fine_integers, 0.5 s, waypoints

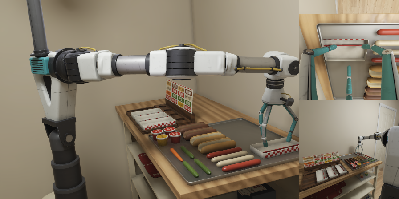R 495 -706 55, 4 7 -100, -52 86 4, 96, tips 0 -54 199, 47 27 199, -47 27 200. Base. Camera -560 -1188 504, 66 71 -23, 71 -69 -10
49453,-70633,5454,-8249,29758,851,9577,0,-5383,19925,4699,2715,19924,-4747,2728,19962,0,0,0

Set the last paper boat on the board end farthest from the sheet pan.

49560,-70844,2474,-8249,29758,854,9588,0,-5405,19926,4767,2677,19924,-4716,2685,19962,-3,13,-1
